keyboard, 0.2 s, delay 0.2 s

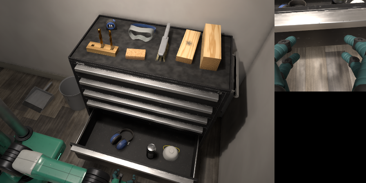R -90 1319 392, 25 67 70, 94 -1 -33, 86, tips 19 -51 147, 18 51 147, -18 51 147, -18 -51 147. Camera 1552, -1 78 62, 100 1 0

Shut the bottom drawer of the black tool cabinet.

> f1 w1 x1
